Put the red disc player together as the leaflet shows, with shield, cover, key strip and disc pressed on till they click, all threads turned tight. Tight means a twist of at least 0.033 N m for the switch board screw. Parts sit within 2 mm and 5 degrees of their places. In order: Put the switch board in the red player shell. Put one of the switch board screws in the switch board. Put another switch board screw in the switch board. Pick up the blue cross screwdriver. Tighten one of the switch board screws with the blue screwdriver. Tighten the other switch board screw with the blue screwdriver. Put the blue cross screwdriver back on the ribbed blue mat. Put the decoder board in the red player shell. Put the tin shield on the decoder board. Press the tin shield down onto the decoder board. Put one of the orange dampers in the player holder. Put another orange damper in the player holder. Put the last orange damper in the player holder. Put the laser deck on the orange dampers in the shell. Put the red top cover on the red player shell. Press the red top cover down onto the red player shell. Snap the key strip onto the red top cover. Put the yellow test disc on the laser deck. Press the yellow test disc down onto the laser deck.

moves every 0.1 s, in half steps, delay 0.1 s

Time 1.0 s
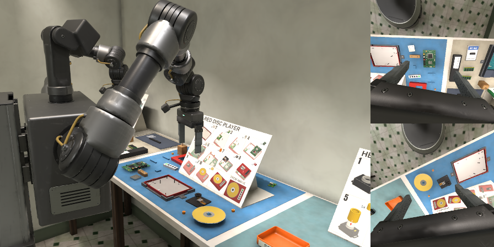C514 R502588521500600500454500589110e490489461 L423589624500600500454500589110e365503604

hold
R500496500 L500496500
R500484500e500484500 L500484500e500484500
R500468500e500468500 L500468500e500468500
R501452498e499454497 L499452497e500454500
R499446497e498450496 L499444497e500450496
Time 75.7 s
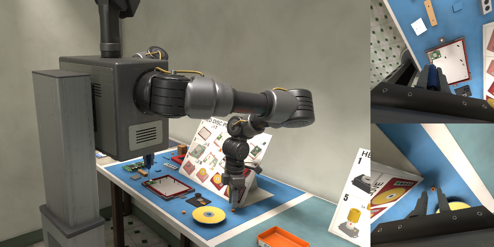C514 R543646526500600500515500401024e580546488 L459627577500600500596500528019e463521627

L500510500500464500500
hold
hold
hold
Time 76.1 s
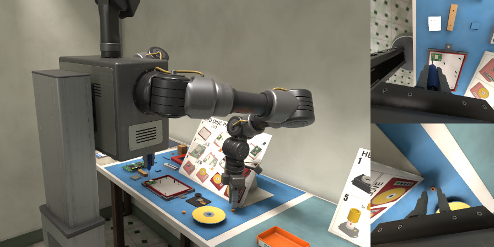C514 R543646526500600500515500401024e580546488 L459628577500600500586500552019e464522627

hold
L500504500500548500500
L500504500500596500500
L500504500500626500500
L498504499500630500500
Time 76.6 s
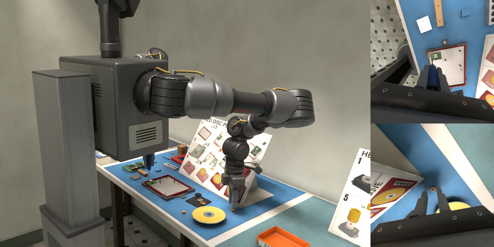C514 R543646526500600500515500401024e580546488 L460628577500600500600500505019e463523628

L498504499500632500500e497518505
L500504500500630500500
L500504500500630500500
L500504500500630500500e494512506
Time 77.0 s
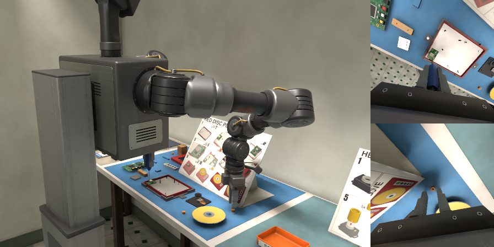C514 R543646526500600500515500401024e580546488 L460628577500600500575500434019e462525628

L498504499500630500500
L498504499500630500500
L498504499500630500500
L498504499499630502500e491516508
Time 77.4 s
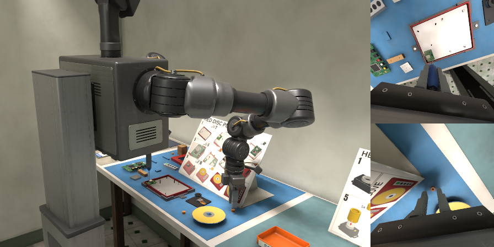C514 R543646526500600500515500401024e580546488 L459628577500600501488501401019e461529629

L498504499499630502500
L498504499499630502500e494514506
L498504499499630502500
L498504499499630502500
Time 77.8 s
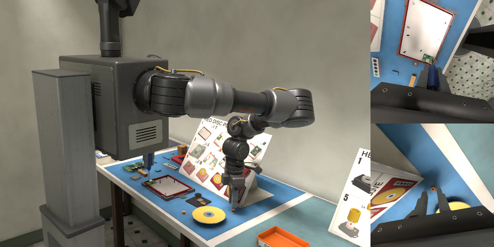C514 R543646526500600500515500401024e580546488 L459628577500600501416500445019e460531630

L498504499499630502500e493514505
L497504501499630502500
L497504501499630502500
L497504501500632500500e493514505
